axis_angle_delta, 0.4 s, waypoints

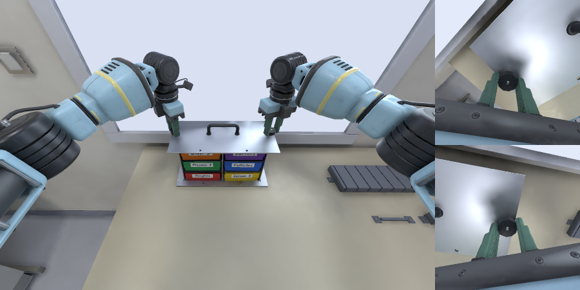R 619 -187 214, -1 0 -100, 38 -92 0, 30. L 620 151 215, 0 1 -100, -81 -59 -1, 30. Base. Head 0 44. Camera 152 2 595, 72 0 -69, 0 -100 0

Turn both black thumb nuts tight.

right position: 0.2 -0.4 0.0; rotation: -0.02 -0.01 -1.00 55.3; gripper: 0.0
left position: -0.1 -0.6 0.0; rotation: -0.01 0.02 -1.00 55.1; gripper: 0.0
base: 0.0 0.0 0.0
head: -0.1 0.0
